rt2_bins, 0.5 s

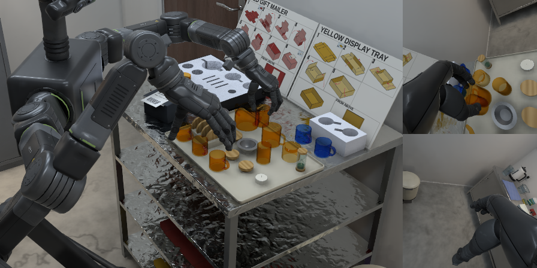R 429 -357 414, 0 0 -100, 100 0 0, 96, tips 15 -12 123, 21 106 124, 4 106 125, -13 107 122, -28 104 102. L 552 217 167, 1 0 -100, -96 29 -1, 38, tips 15 -19 124, 24 -72 125, 6 -72 125, -10 -41 58, -21 -41 52. Base. Camera 550 -1325 1036, -10 84 -53, 99 12 0

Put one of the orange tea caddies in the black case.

0 128 128 128 128 128 128 0 128 128 128 128 128 128 128 128 128 128 128 128 128 128 128 83 210 128 128 129 128 194 128 129 128 128 128 128 128 128 128 127 127 127 128 127 127 128 128 128
